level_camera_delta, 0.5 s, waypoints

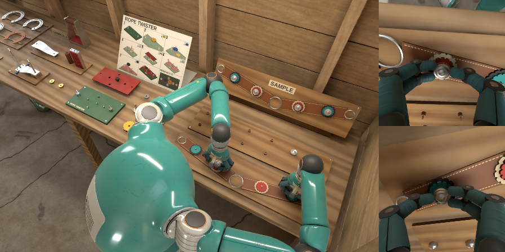R 374 1070 465, 0 100 0, -80 0 60, 21, tips 0 -21 129, 12 17 131, -12 17 131. L 84 1071 601, -2 100 -1, -87 -1 50, 21, tips 0 21 129, 12 -17 130, -12 -18 131. Base. Camera 1949, -2 80 61, 100 3 0

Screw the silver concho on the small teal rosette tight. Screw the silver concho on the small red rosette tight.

R501501502500606501504t500498500i500503500m500503500 L499500502498607499504t500503500i500498500m500498500 B500500500
